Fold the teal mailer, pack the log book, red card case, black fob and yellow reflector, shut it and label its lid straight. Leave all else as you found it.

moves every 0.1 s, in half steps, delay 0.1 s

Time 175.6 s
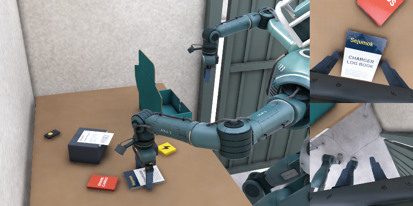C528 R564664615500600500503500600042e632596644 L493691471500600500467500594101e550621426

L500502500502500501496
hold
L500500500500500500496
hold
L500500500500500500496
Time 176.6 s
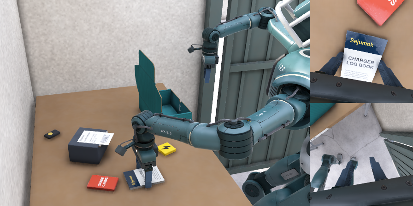C528 R564664615500600500503500600042e632596644 L493691471500600500467500594085e550621426

L502478501
L505454504
L510430510
L519414524
L533410538
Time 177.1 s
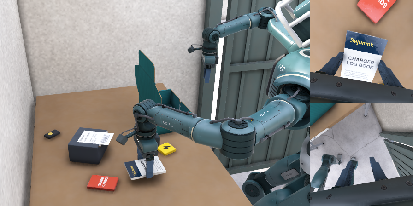C528 R564664615500600500503500600042e632596644 L495677473500600501467499594084e552619425

L549422554e498476506
L560440568
L570464579
L575486585
L578496588
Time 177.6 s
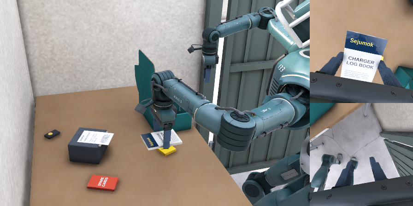C528 R564664615500600500503500600042e632597644 L509664489499600500467500595084e550615427

L578500591
L577502592
L571500593e463474560
L552500595e460472573
L525500598e460476586
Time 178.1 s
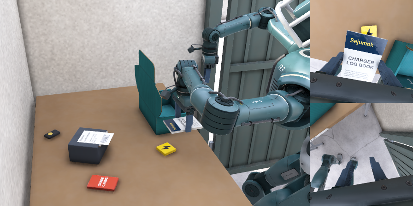C528 R564664615500600500503500600042e632596644 L530663516499600500467500595084e540609443

L494502604e461484600
L470500608e467486605
L456500609e475490609
L454502610502502501500
L453504607
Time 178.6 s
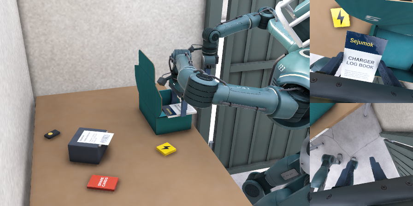C528 R564664615500600500503500600042e632596644 L523664545500600499468501595084e532606471

L457506596
L467506571
L477506546
L488502521
L495500506
